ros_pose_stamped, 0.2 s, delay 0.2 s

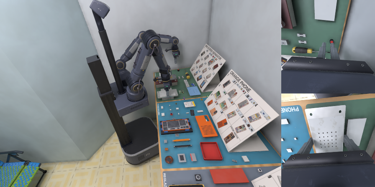R 315 -218 43, 0 0 -100, 41 91 0, 92. L 620 104 121, 0 0 -100, 42 91 0, 14. Base. Camera -142 -1081 766, 21 79 -57, 91 -37 -19
right_pose: {position: {x: 0.3148, y: -0.2182, z: 0.0434}, orientation: {x: -0.209, y: -0.978, z: 0.000, w: 0.001}}
right_gripper: {position: 0.0918}
left_pose: {position: {x: 0.6204, y: 0.1040, z: 0.1214}, orientation: {x: -0.214, y: -0.977, z: 0.001, w: 0.000}}
left_gripper: {position: 0.0136}
base: {forward: 0.0000, left: 0.0000, turn_left: 0.000}

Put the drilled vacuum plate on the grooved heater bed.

right_pose: {position: {x: 0.3152, y: -0.2173, z: 0.0608}, orientation: {x: -0.209, y: -0.978, z: 0.000, w: 0.001}}
right_gripper: {position: 0.0817}
left_pose: {position: {x: 0.6203, y: 0.1041, z: 0.1216}, orientation: {x: -0.214, y: -0.977, z: 0.001, w: 0.000}}
